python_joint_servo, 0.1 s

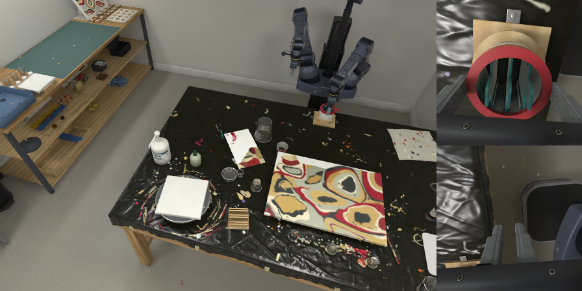R joints 3 -6 4 111 -20 76 -84, 329 -286 221, 0 0 -100, -100 0 0, 16. L joints -38 48 -18 77 -5 65 117, 512 6 111, 0 0 -100, -100 0 0, 105. Torso joints 410. Base. Camera 2231 -272 1441, -65 -20 -74, -29 96 -1
right.servo_j([0.056, -0.106, 0.067, 1.930, -0.353, 1.331, -1.471])
right.gripper.move(0.016)
left.servo_j([-0.662, 0.838, -0.319, 1.346, -0.094, 1.135, 2.047])
left.gripper.move(0.105)
torso.move(0.410)
base.move(0.000, 0.000, 0.000)

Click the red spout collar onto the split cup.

left.servo_j([-0.660, 0.842, -0.319, 1.348, -0.094, 1.129, 2.046])
left.gripper.move(0.095)
